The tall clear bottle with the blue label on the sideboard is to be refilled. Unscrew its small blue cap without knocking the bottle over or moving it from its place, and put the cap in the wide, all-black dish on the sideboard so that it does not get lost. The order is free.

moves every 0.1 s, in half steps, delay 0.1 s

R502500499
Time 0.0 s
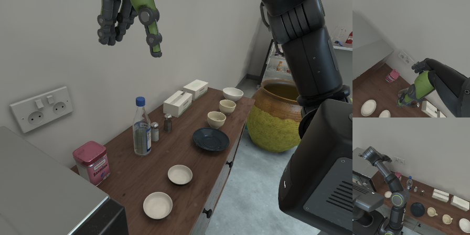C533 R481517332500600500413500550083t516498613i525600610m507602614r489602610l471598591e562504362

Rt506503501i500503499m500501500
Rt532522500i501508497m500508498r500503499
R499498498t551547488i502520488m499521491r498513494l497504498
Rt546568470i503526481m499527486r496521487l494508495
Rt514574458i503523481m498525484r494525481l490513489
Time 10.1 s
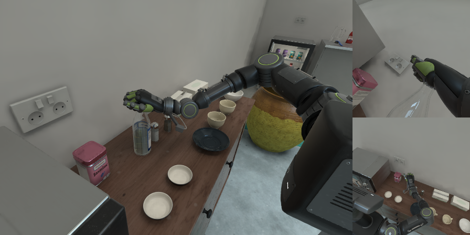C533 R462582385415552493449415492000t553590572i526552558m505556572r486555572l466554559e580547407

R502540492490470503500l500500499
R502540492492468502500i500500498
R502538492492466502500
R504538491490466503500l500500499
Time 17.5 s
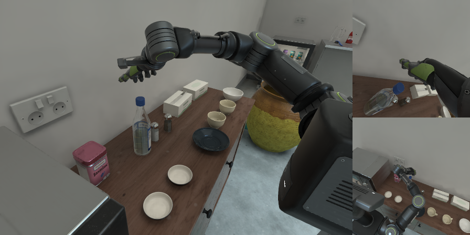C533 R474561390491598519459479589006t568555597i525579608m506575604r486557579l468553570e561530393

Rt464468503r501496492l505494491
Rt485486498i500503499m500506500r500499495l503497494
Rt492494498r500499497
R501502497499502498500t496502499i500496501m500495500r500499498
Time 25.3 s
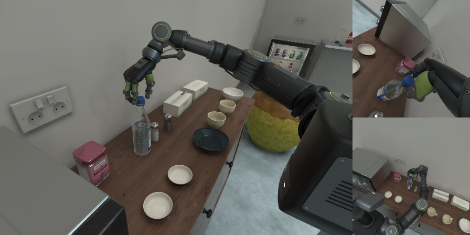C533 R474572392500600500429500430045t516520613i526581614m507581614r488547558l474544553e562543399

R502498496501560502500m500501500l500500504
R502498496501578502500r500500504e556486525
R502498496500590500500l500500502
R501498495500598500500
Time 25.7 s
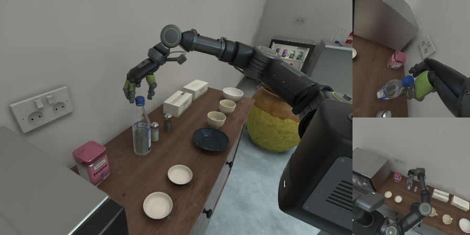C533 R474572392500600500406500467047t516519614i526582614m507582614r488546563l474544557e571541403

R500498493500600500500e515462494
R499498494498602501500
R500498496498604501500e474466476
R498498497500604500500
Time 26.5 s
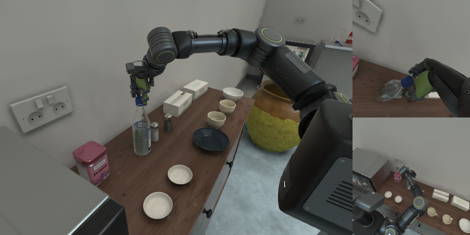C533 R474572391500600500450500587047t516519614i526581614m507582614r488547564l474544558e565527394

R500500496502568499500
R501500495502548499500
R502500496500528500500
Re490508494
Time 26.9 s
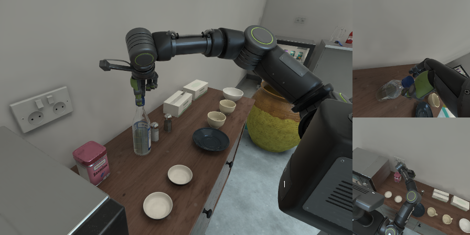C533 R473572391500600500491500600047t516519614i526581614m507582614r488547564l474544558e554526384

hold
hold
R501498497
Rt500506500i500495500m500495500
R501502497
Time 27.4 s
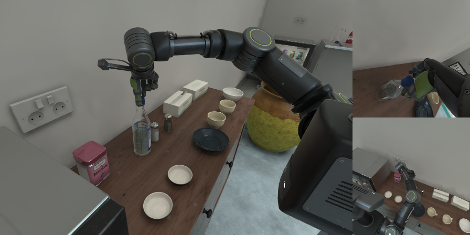C533 R473572391500600500493500600047t516519614i526581614m507582614r488547564l474544558e553527384

Rt500510500i500490500m500490500
Rt500512500i500492500m500488500
Rt500508500i500491500m500489500
Rt500505500i500496500m500494500
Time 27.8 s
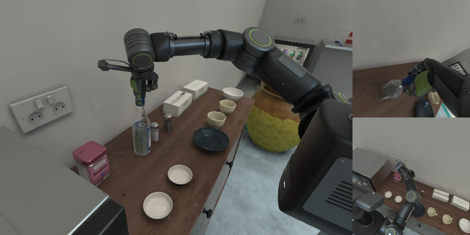C533 R473572391500600500493500600028t516528614i526573614m507572615r488547564l474544558e553527384

Rt501508498i499498500m500496499
Rt502520493i499494499m500492496r500500498l500500498
Rt503528488i498489498m499488495
Rt503524490i499490498r500500498
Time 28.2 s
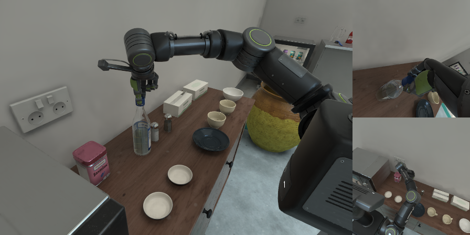C533 R473572391500600500493500600024t516530614i526571614m507570615r488547563l474544558e553527384

Rt503525489i499488498m499486495r500500498l501500498
Rt504528488i498487498m500484495r500500498
Rt505529487i498486497m500484494r500500498l501500498
Rr500500498l500500498
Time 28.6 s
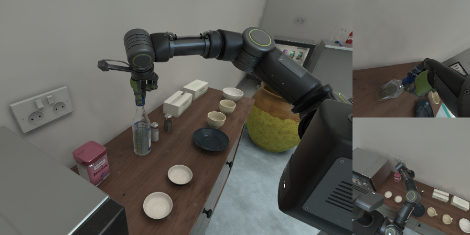C533 R473572391500600500493500600022t516532613i526570614m506570615r488547560l475544555e553527384

R501502497t505528488i499488498m499485495r500500498
R501504497t504527489m499486495r500500498l500500498
R501508497
R500514500t504526489i498489498r500500498l500500498
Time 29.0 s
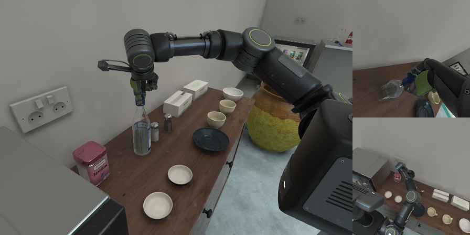C533 R473573391499600500493500600022t516531613i526570614m506570615r488547558l475544553e553527384

R500518500t504524490i498490498m500487495
R500522500499496498500t504523491m500488496r499500498
R499524498500482496500i499492498m500489496r499501499l500501500
R499522498500464496500m500490497
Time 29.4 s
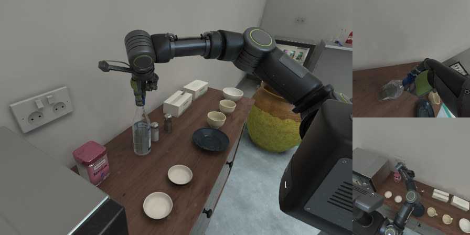C533 R473573391498600500493499600022t515530613i526569614m506569614r488547556l475544551e553527384

R502522499499442498500t503524491i499491499r500501499l500501500e543506547
R502522499499424498500e557512559
R502522499499412498500t503525490m500489496e565516560
R500522500500404496500t503527489i498489498m499487496e566522554
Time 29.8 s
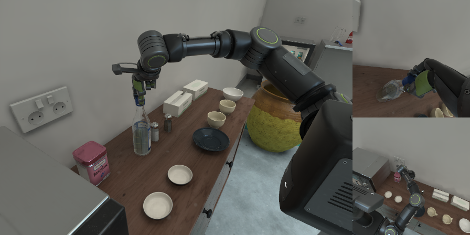C533 R473573391499600500459499591022t516531613i526569614m507569614r488548555l474545551e561527391

R501522502500400496500t504529488i498488498e561532550
R501522502501398497500t504530487i498487497m499485495e554540545
R501522502499400498500m500485495e542542536
R501522502499400498500i498486497e524544525
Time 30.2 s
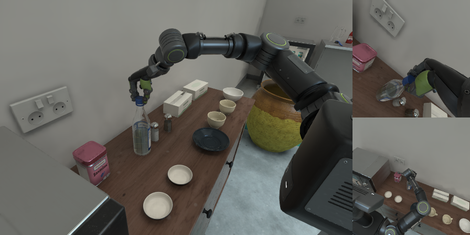C533 R474573391499600500411499546022t516532613i526570614m505570614r488548555l474545551e573532401

R499522503499400498500e505546516
R499522503501402497500e485542506
R499522503501406497500e464540498
R497522502501416497500
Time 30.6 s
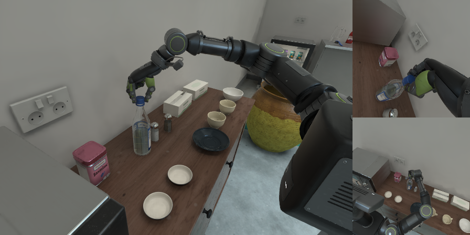C533 R474573391499600500402499480022t516532613i526570614m505570614r488548555l474545551e574539404

R498522501499434498500
R498520501499450498500
R498512501501472497500
R499500498
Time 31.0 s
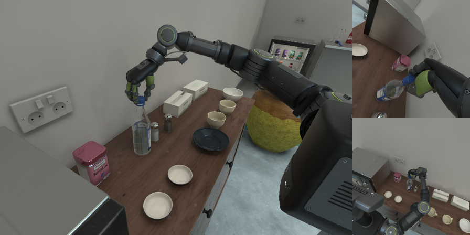C533 R474573392498600500421498438022t516532613i526570614m505570614r488548555l474545551e567543401

R500494500
R499488498
R501480497
R501474497
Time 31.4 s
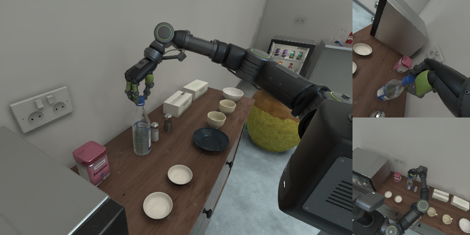C533 R474572392500600500425500434022t516532613i526570614m506570614r488548555l474545551e565542400

R501474497
R501474497
R501476497
R500478496
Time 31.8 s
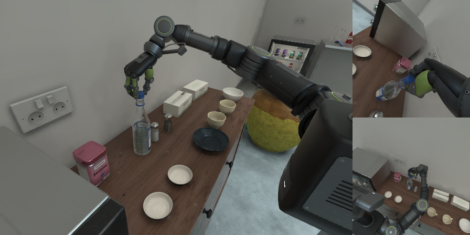C533 R474568392500600500425500434022t515532613i526570614m506570614r488548555l474545551e564540399

R501486495
hold
hold
hold
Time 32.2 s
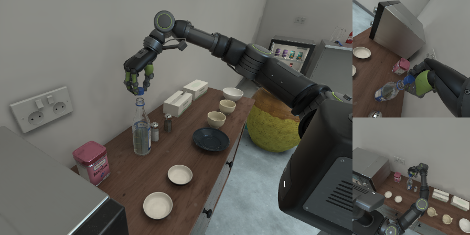C533 R474564392500600500425500434022t515532613i526570614m506570614r488548555l474545551e564539398

R510496506501508502500
R520494514502516503500
R530490524504528507500
R536490526505534509500t506530486m500483494
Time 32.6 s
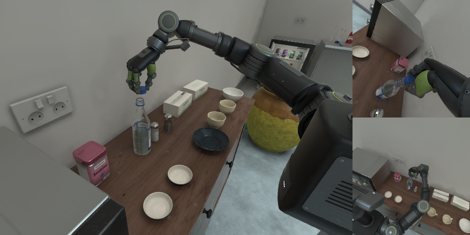C533 R476564394498600501420499440022t515532613i526570614m506570614r488548555l474545551e567539400

R537494525506538510500e573506530
R535496521506536510500
R534500519505538509500
R534500519507538508500
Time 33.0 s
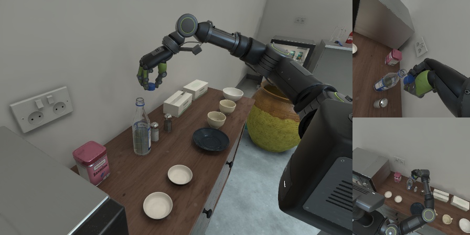C533 R483563400492599506407495462022t516532613i526570614m505570614r488548555l474545551e581539406

R533502518507536508500
R532502516506536510500
R531504514506536510500
R531506514505538509500
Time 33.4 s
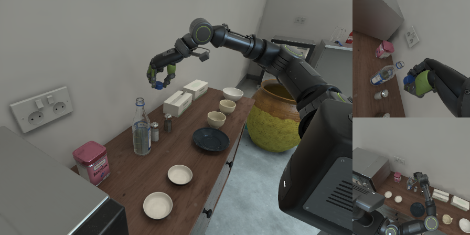C533 R489564404488598513401490487022t517532613i526570614m505570614r488548555l474545551e593540408

R532506511505538509500
R532508511505538509500
R530508512507538508500
R530510512507538508500
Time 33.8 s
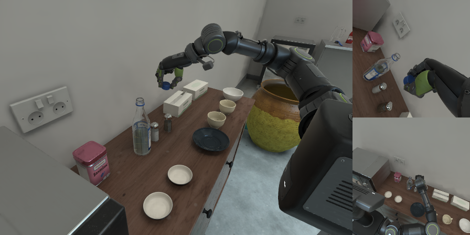C533 R496565407486597520402483513022t517532613i526570614m505570614r488548555l474545551e602542408

R529512511508538509500
R530512508506538510500
R530512508505538509500
R530514508505538509500
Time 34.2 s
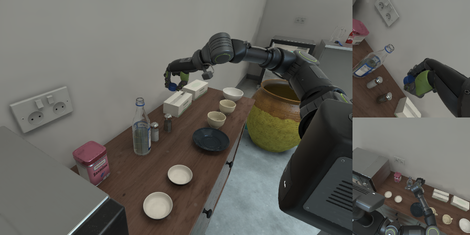C533 R502568410486595528410476537022t517532613i526570614m505570614r488548555l474545551e606544408

R530514508505538509500
R530516508507538508500
R529518506507538508500
R529518506507538508500
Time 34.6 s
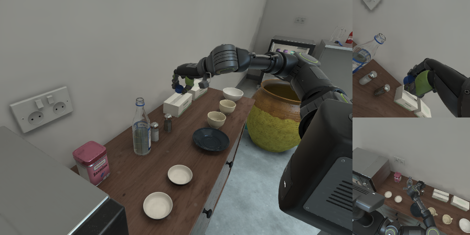C533 R508571412488593535425469558022t517532613i526570614m505570614r488548555l474545551e608545408

R531520505505538509500e488508503
R530520504505536509500
R532522503505538509500
R532524503508538509500
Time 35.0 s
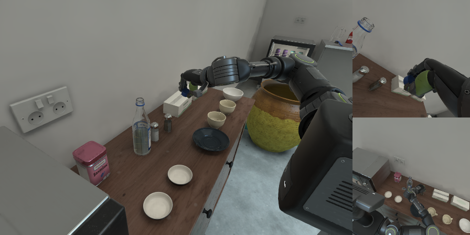C533 R514575414492591541444462574022t517532613i526570614m505570614r488548555l474545551e606546408

R533526502507538508500t504529486
R532528500507538508500
R532530500505538509500
R533534497505538509500e465492499
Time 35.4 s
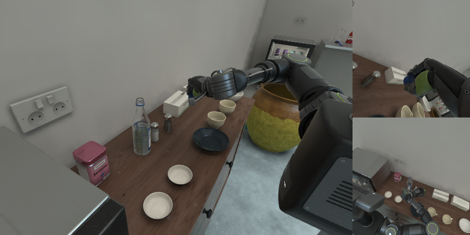C533 R521580415497589546469455584022t516532613i526570614m505570614r488548555l474545551e602546409

R534536494505536509500e462470494
R536538491507538508500e454438488
R541542490507540508500e444426479
R544548488507540508500e439434475
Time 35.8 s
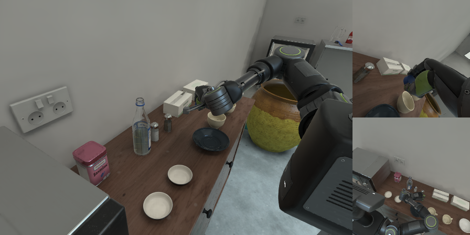C533 R529588414504587550494451587022t516532613i526570614m505570614r488548555l474545551e594540408

R548560484505538509500e435456475
R549568476504534507500e431480477
R547570470503522505500e437490479
R539566468e444494479
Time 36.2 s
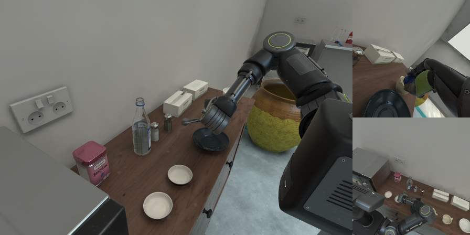C533 R538600411511585551517447583022t516532613i526570614m505570614r488548555l474545551e582531403

R531552473e454494480
R520536479e462494483
R511520487e476496486
hold
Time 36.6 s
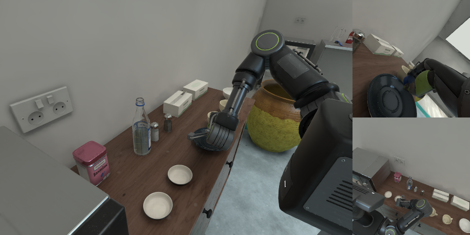C533 R544610406511585552519447583022t516532613i526570614m505570614r488548555l474545551e572530399

hold
hold
hold
hold
hold
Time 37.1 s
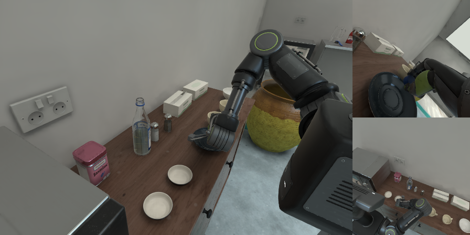C533 R544611406512585551519448583022t516532613i526570614m505570614r488548555l474545551e570530398

R496498498
hold
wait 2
R499510498494500501500e498494497
R499522498488500503500e499490494
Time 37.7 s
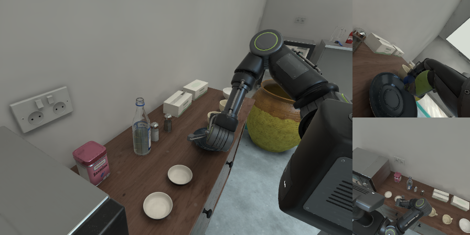C533 R544610406512585551519448583022t516532613i526570614m505570614r488548555l474545551e570530398

R499532498480500505500e510492501
R499536498473500506500
R499538498472500507500
R500538500473500506500t503529487e540518525
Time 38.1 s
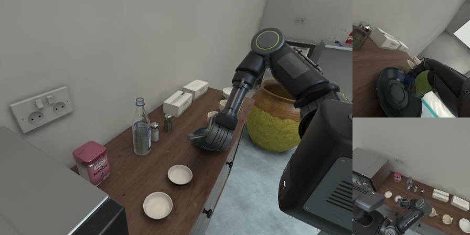C533 R543617406509591540520459589022t516532613i526570614m505570614r488548555l474545551e572528399

R499532498481500504500e528522521
R499524498489500502500
R499516498
R499510498
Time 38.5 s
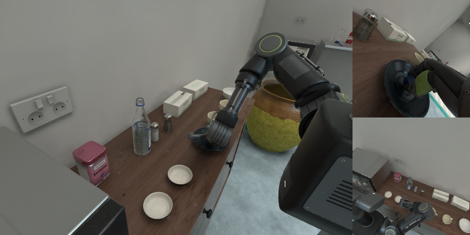C533 R543624405507596527521472594022t515532613i526570614m505570615r488548555l474545551e577532402

R501504497t505528488i498487497
hold
hold
hold
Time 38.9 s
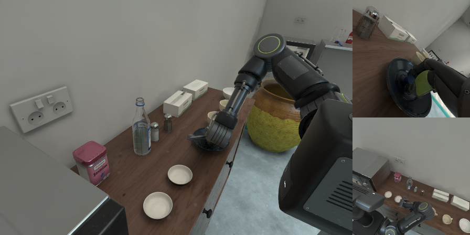C533 R543625405506596527521473594022t515532613i526570614m505570615r488548555l474545551e576533402

Rt504522491i499490498m500487495
R500498500t501508498i500497500m500495499
R500496500t500499500i500501500m500501500
R501494502t500499500m500501500
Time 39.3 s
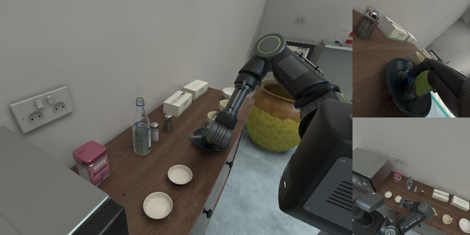C533 R543625405506596526521473594023t515531613i526571614m505571615r488548555l474545551e576532402

R501494502t500498500i500501500m500502500
R501492502t500499500i500504500m500502500
R500482500t500494500i500509500m500506500r500500501l500500501
R499470498t501497500i500507500m501501500l500499502
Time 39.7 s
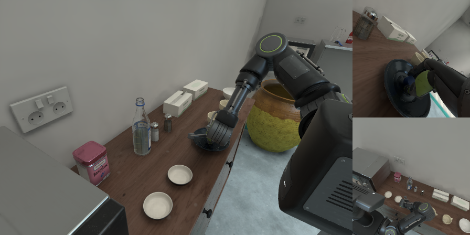C533 R544624406507596527521473594028t515528613i526571614m505573615r488548555l474545551e578532402

R498450497503500501500t501493500i500511500m501505500r500500501l500498502
R499432494504500500500t501490500i500514499m501509500r500498503l501498503
R498418489517500497500t501485500i500518498m501515500r500499503l500500504e514468488
R498414485528500493500t500483500i500518496m501517499r500498504l500500503e481460472
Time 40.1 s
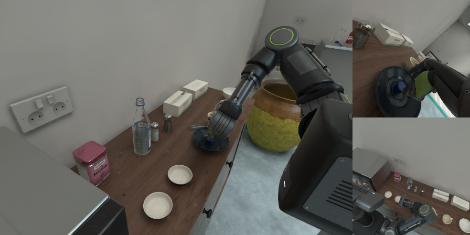C533 R543613406506596529521471593047t516519613i526583614m506581615r488547558l475543554e582527401

R493416481536500491500t500482500i500515496m500518499r500500505l500500502e452444449
R492424479536500491500t500487500l500500501e445438433
R495436480530502492500t500492500m500507500l500500502e456444433
R497448483522502494500e472456444
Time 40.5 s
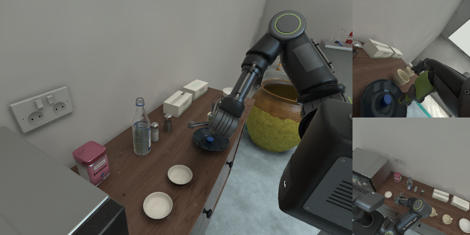C533 R543597403511586550519449584083t516500614i525597611m506601614r488546563l474544557e576517393

R498468489e487474466
R499486494504500500500
hold
hold
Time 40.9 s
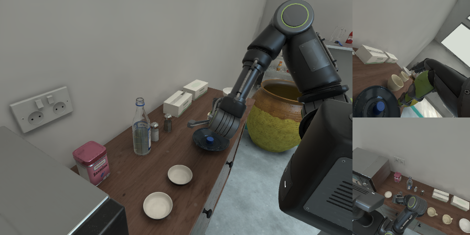C533 R543591401513582556519443580083t516498614i525597611m507602614r488546563l474544558e573511385

hold
hold
hold
hold
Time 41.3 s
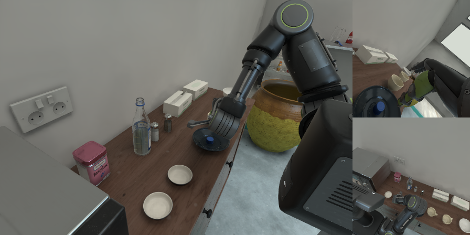C533 R542591401513582556519443580083t516498614i525597611m507602614r488546563l474544558e573511385

hold
hold
hold
hold
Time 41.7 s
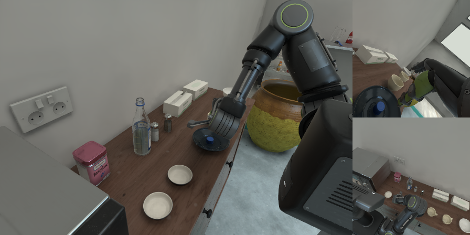C533 R542591401513582556519443580083t516498614i525598611m507602614r488546563l474544558e573511385

done
